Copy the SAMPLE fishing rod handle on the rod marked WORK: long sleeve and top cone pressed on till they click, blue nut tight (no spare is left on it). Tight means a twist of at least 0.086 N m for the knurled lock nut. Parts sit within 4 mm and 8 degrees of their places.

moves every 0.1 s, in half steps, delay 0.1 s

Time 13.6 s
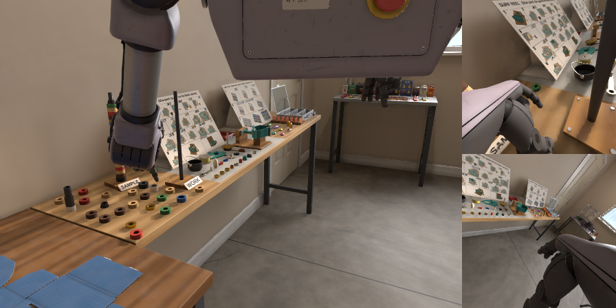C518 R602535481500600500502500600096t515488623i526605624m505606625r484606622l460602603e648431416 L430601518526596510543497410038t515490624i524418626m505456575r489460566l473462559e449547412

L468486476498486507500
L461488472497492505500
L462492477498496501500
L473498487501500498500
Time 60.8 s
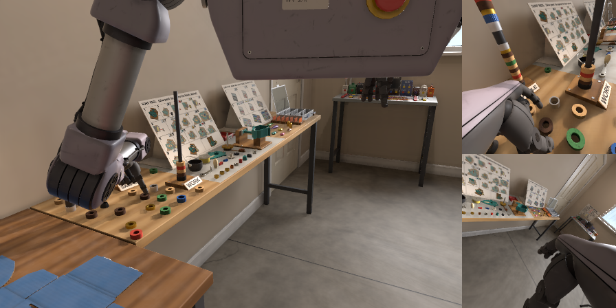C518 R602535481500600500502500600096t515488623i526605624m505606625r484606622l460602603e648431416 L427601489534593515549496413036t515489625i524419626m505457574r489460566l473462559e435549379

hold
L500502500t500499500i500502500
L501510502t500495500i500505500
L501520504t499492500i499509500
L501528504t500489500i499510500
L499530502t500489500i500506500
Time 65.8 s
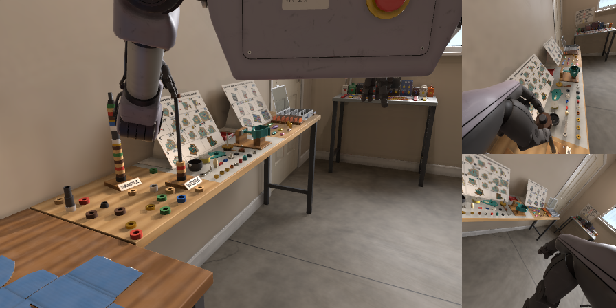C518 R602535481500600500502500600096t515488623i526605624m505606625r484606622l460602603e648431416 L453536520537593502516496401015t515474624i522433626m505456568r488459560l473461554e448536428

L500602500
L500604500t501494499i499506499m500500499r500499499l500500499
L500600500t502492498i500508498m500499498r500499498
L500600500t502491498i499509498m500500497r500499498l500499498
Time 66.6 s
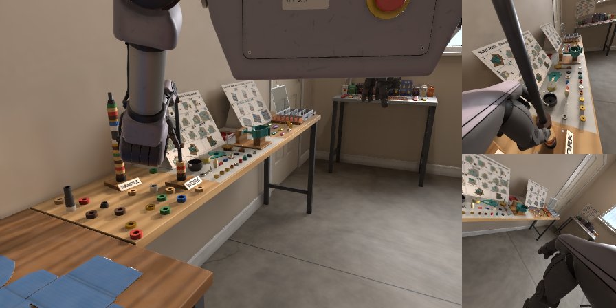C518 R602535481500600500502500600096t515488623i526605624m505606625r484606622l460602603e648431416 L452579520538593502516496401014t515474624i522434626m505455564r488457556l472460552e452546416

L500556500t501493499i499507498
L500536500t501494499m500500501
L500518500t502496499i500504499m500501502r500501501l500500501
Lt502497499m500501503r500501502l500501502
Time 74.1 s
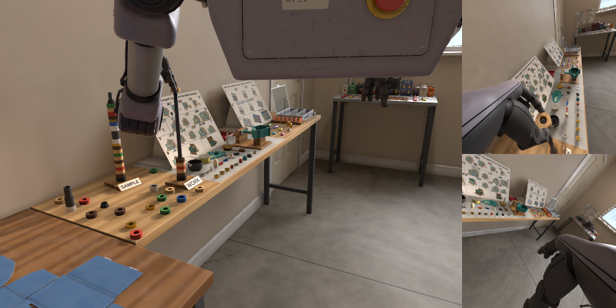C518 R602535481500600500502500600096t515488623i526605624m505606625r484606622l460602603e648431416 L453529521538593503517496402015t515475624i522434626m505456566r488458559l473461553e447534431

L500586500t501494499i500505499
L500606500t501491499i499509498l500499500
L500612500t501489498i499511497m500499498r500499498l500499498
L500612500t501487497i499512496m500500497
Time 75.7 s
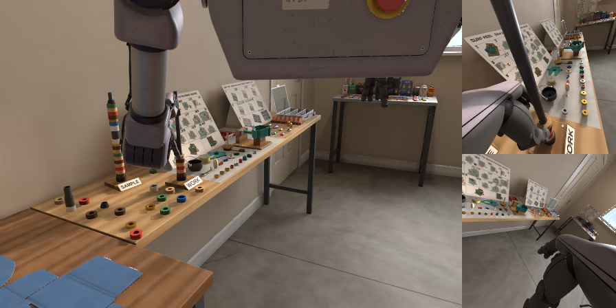C518 R602535481500600500502500600096t515488623i526605624m505606625r484606622l460602603e648431416 L453585521538593503517496402014t515474624i522434626m505456566r488459559l472461553e454546416

L496502499t500501500i500499500l500501501
L489504499t500501500
L478506496t500501500i500499500
L461510488500498500500t500501500i500499500
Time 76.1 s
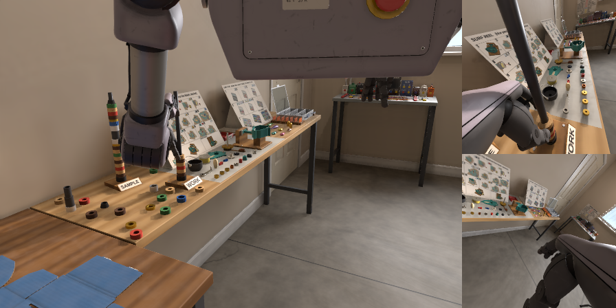C518 R602535481500600500502500600096t515488623i526605624m505606625r484606622l460602603e648431416 L451585520538593502517496402017t515476624i522432626m505456568r488459560l473462554e452546415

L447516476500496500500t500503500i500496500m500500501r500500501l500500501
L444522456500492500500t500507500i501493500m500501504r500501503l500500503
L446524436500488500500t500509500i501491500m500501505r500501504l500501504
L464524419500486500500t500511500i501490500r500501504l500501504
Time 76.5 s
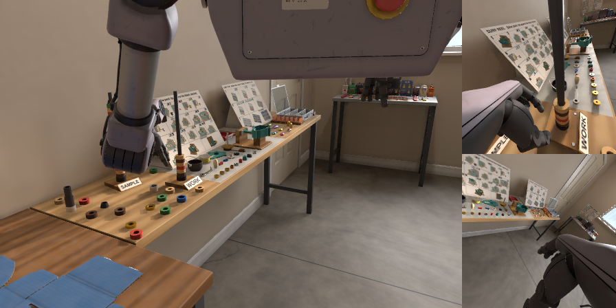C518 R602535481500600500502500600096t515488623i526605624m505606625r484606622l460602603e648431416 L439590511537593504523496403025t515482625i523426626m505457571r489459563l473462557e443547405

L485522413500486500500t500507500m500500503
L504522412500488500500r500500502
L515520421500490500500r500500501
L519520434500492500500
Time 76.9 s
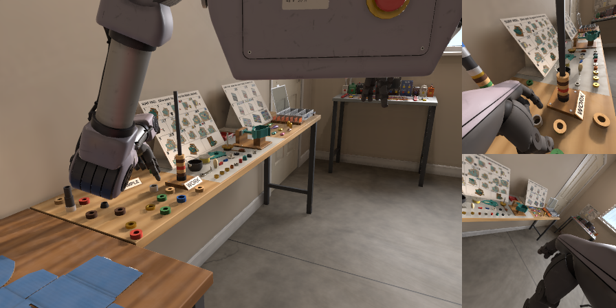C518 R602535481500600500502500600096t515488623i526605624m505606625r484606622l460602603e648431416 L438594494536593508531496405035t515489624i524419626m505457574r489460566l473463559e439551385

L519520449
L515520466
L509518481
L506516492499500498500
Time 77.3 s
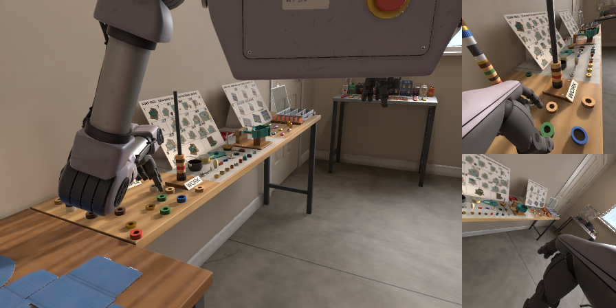C518 R602535481500600500502500600096t515488623i526605624m505606625r484606622l460602603e648431416 L441598485536593509533496406036t515489624i524419626m505457574r489460566l473463559e440552376

L501516498
L500512500
L500508500
hold
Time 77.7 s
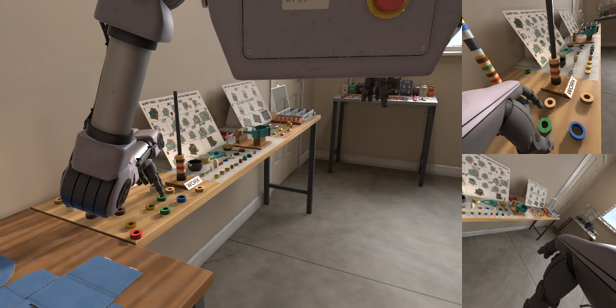C518 R602535481500600500502500600096t515488623i526605624m505606625r484606622l460602603e648431416 L442601485537593509533496406036t515489624i524419626m505457574r489460566l473463559e441552376

hold
hold
L499510502t500496500i500504500
L499520504t500493500i499507500
L499528504t500490500i499510500
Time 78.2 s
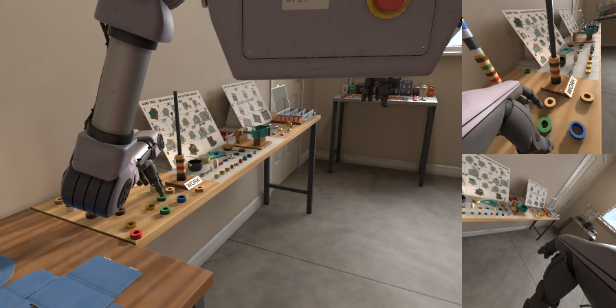C518 R602535481500600500502500600096t515488623i526605624m505606625r484606622l460602603e648431416 L441602485537593509533496406033t515487625i523421626m505457574r489460566l473463559e442552377

L499530502t500489500i499511500
L498524501t500490500i499507500
L500514500t500500499i500504499
L500506500t500496499i499508498m500500499r500500499l500500499
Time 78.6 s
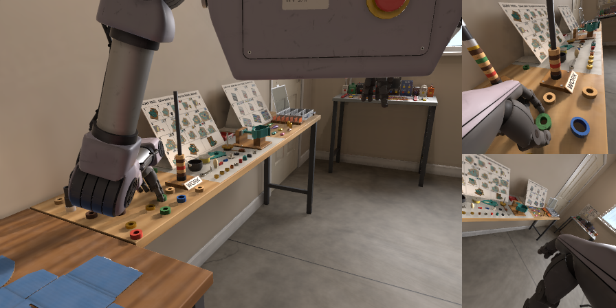C518 R602535481500600500502500600096t515488623i526605624m505606625r484606622l460602603e648431416 L441608486537593509533496406016t515475625i522432626m505457574r489460566l473463559e444553378

Lt501492498i499513497m500500497r500500497l500500498
Lt501489498i499513497l500500497
Lt501488498i499510497m500500497r500500497
Li499510497m500500497r500500497l500500498
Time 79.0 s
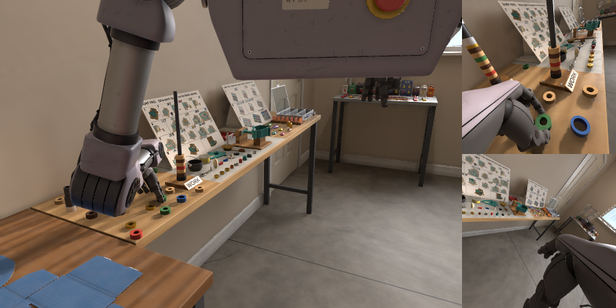C518 R602535481500600500502500600096t515488623i526605624m505606625r484606622l460602603e648431416 L441608486537593509533496406015t515476624i522436625m505457571r489460563l473463557e444553378

L499492498m500500497l500500498
L500480500t501489498m500500497r500500497l500500498
L501460502t502491498i499508498m500500497r500499497l500499498
L501442502t502493499i499506499m500500497l500499498
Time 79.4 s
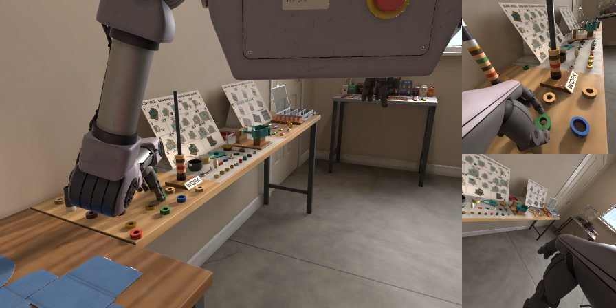C518 R602535481500600500502500600096t515488623i526605624m505606625r484606622l460602603e648431416 L441605486537593509533496406014t514476624i522436625m505457568r489460560l473463554e442553377

L501420504500504500500t502495499i499505499r500499498
L500406508t502496500i500504499m500499499r500499500l500499499
L502396514500506500500t502497500i500503499m500499501r500500501l500499501
L504392515500508500500t501498500m500500503r500500503l500500502
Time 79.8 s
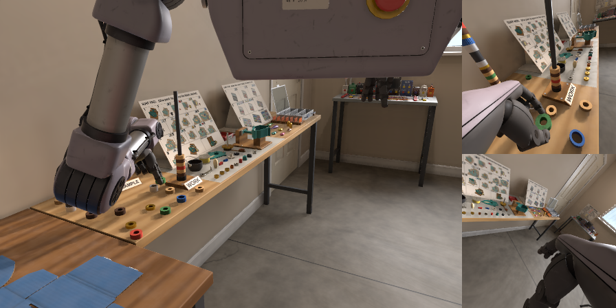C518 R602535481500600500502500600096t515488623i526605624m505606625r484606622l460602603e648431416 L441587487536593508532496405016t515476625i522435626m505456565r488458558l473461553e435549379

L505392517500508500500i500502499m500500504r500501503l500501503
L505394519499508498500t500498499m500500504r500501503l500501503
L508394521498508499500r500501503
L507394523498508501500t500496499i500503499m500500502
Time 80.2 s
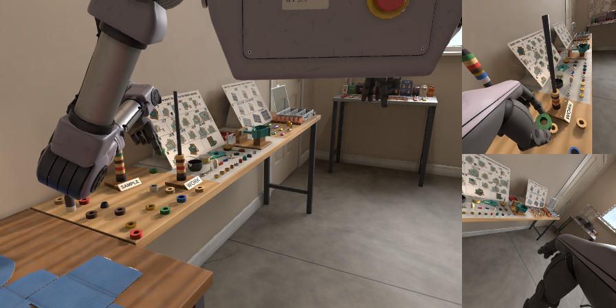C518 R602535481500600500502500600096t515488623i526605624m505606625r484606622l460602603e648431416 L443565490537593506526496404016t515477624i522435625m505456570r489459562l473462556e427544387

L508396527500508500500t500492498i499507498m500501500r500500501
L510400528499508498500t501488498i499511497m500500497r500500497l500499498
L512398534499508498500t501488498i499511497
L512402540500506500500m500500497l500500498
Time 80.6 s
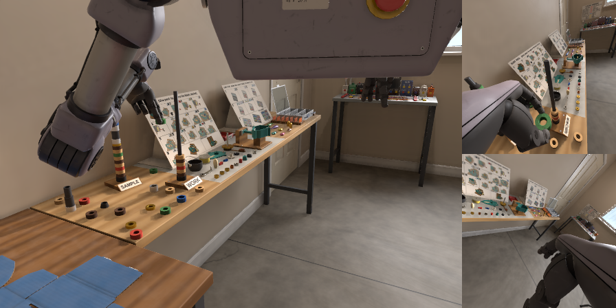C518 R602535481500600500502500600096t515488623i526605624m505606625r484606622l460602603e648431416 L445542496537593504521496402014t514476624i522436625m505456569r489460561l473461555e424539402

L516416548500506500500t502489498i499511497m500500497r500499497l500499498
L518430557t503490498i499510497m500500497l500499498
L520458563500502500500t502492499i499509498m500500497r500499497l500499498
L523480566500502500500t502494499i499507498m500499498r500499498l500499498
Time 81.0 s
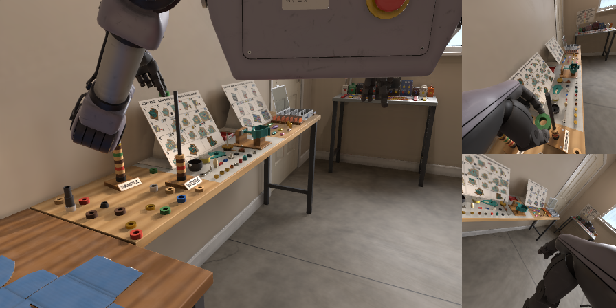C518 R602535481500600500502500600096t515488623i526605624m505606625r484606622l460602603e648431416 L448525507538593503517496402014t514475624i522436625m505456565r488459558l472460553e436535423

L521500559t502495499i500506499r500499499l500500499
L518506549t502496499i500504499m500500501r500500501
L512508534501500502500t502497499i500503499m500500503r500500503l500501502
L506504521t501497499i500503499m500501504r500501503l500501503
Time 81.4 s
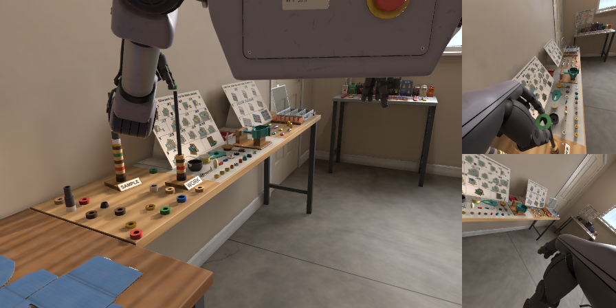C518 R602535481500600500502500600096t515488623i526605624m505606625r484606622l460602603e648431416 L452525519538593502516495401016t515476624i522435626m505456564r488458557l472460552e446532433

Lm500500504r500501503l500501503
L501500502t500492499i499507498
Lt500488498i499511497m500500499r500500499l500500499
Lt501488498m500500497r500499498l500499498
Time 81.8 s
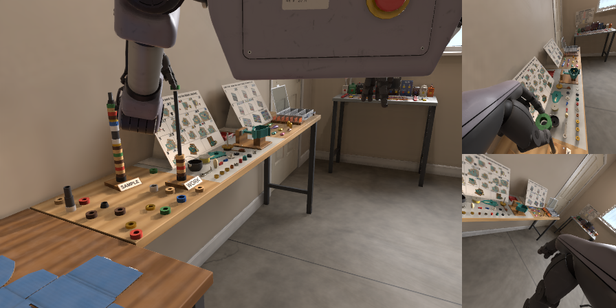C518 R602535481500600500502500600096t515488623i526605624m505606625r484606622l460602603e648431416 L453525521537593502516495401015t515476624i522435626m505456569r489459561l473461555e447532433

L500502500i499512497r500499497
L499504502t502491498i499510497m500500497l500499498
L499506502t502493499i499508498m500499498r500499498
L499508502t502495499i499506498
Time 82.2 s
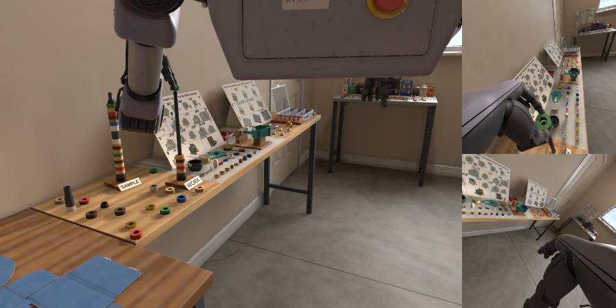C518 R602535481500600500502500600096t515488623i526605624m505606625r484606622l460602603e648431416 L453526521537593502516496401015t514476624i522436626m505456565r488458558l472460552e447532433

L500516500t502496500i500504499m500500501r500500501l500501501
L500534500t502497499i500503499m500501503r500501502l500501502
L500556500m500501504r500501504l500501503
L500582500t501497499i500502499m500500504r500501503
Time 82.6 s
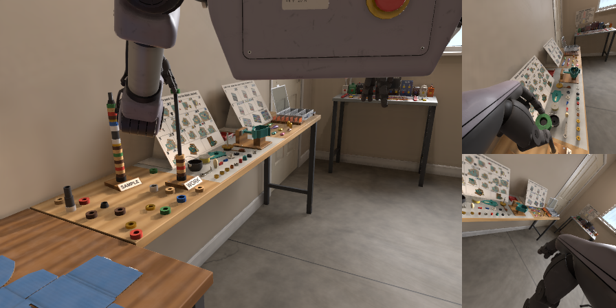C518 R602535481500600500502500600096t515488623i526605624m505606625r484606622l460602603e648431416 L453531521537593502516496401016t515477624i522436626m505456566r488458558l473461553e448535430

L500600500t500494499i500504499m500500503r500501503l500501502
L499606498t500490498i499508498m500500501r500501500l500500501
L500610500t500488498i499510497m500500497r500499498l500499498
L500606500t501487498i499512497r500500497l500499498
